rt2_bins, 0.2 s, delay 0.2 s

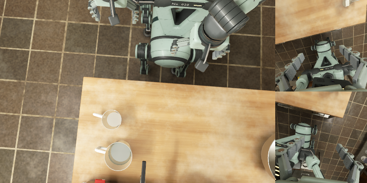R 311 -270 332, 2 0 -100, 0 -100 0, 107. L 414 -15 341, 2 0 -100, -1 -100 0, 116. Camera 624 -176 969, -12 -1 -99, -8 100 0

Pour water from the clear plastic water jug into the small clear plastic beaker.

0 144 116 107 130 114 131 167 155 120 105 121 112 117 0
